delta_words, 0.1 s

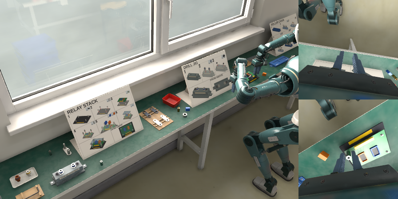R 856 1184 1879, -1 100 0, -93 -1 -36, 21. L 584 1098 1529, 0 100 -1, -83 0 -56, 28. Base. Camera 1229, 0 61 79, 100 0 0

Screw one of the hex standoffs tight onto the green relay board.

R right 0 ccw 28 L right 0 B500500500
